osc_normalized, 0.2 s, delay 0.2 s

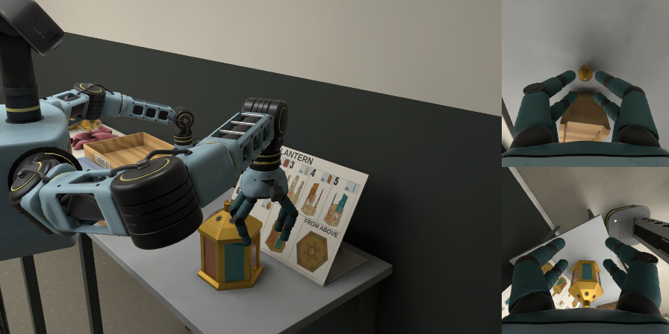R 428 -290 271, 0 0 -100, -98 18 0, 55, tips 18 -36 131, 19 36 131, -19 36 131, -19 -36 131. L 517 481 76, 0 0 -100, 44 -90 0, 26, tips 18 21 131, 19 -21 131, -19 -21 131, -19 21 131. Base. Camera 61 -1004 704, 40 84 -35, 90 -43 1

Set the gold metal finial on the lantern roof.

[0.000, 0.000, 0.000, 0.000, 0.000, 0.000, -0.01, 0.000, 0.000, 0.000, 0.000, 0.000, 0.000, 0.000, 0.000, 0.000, 0.000, 0.000, 0.000, 0.002, 0.002, -0.111, 0.000, 0.000, 0.000, 0.57, 0.000, 0.000, 0.000, 0.000, 0.000, 0.000, 0.000, 0.000, 0.000, 0.000, 0.000, 0.000, 0.000, 0.000, 0.000]
